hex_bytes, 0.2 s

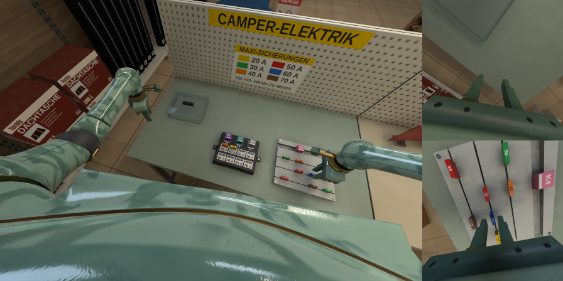R 440 625 179, 0 100 0, 30 0 95, 23. L -300 589 457, 0 100 0, 21 0 -98, 40. Base. Camera 685, 0 88 47, 100 0 0

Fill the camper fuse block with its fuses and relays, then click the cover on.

80A7FE8937E6809800CB0800800800800800800A28800800800
